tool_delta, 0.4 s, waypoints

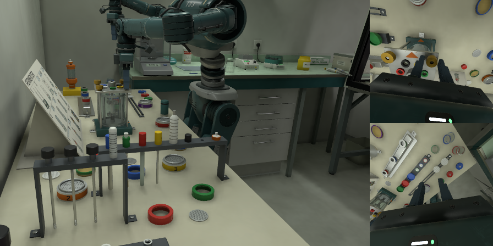R -357 120 1716, 0 100 0, 23 0 97, 34. L -208 252 1172, 0 100 0, 20 0 -98, 34. Base. Camera 449, 2 32 95, 100 -5 0

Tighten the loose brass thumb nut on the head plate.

R500500500 L500500500500500401500 B500500500
